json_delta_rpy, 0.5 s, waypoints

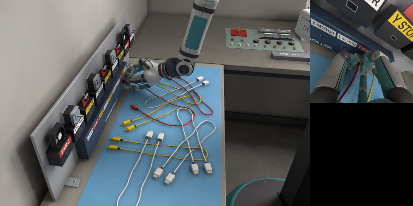R 696 -330 60, 86 -34 -38, -47 -82 -33, 10, tips 0 -12 144, 11 -4 143, 7 9 144, -4 16 146, -14 -9 146. Camera 723 708 688, -10 -80 -59, -99 14 -1

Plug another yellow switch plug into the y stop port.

{"arm": {"position": {"x": -45.5, "y": -8.1, "z": 21.7}, "rotation": {"roll": 1.1, "pitch": 5.2, "yaw": -4.6}, "grip": 0.22, "thumb": {"thumb_x": 0.0, "thumb_y": -15.1, "thumb_z": 2.2}, "index": {"index_x": 14.7, "index_y": -4.2, "index_z": 2.8}, "middle": {"middle_x": 8.3, "middle_y": 12.9, "middle_z": 2.5}, "ring": {"ring_x": -11.8, "ring_y": 6.0, "ring_z": 0.7}, "little": {"little_x": -11.6, "little_y": 0.3, "little_z": 0.6}}}
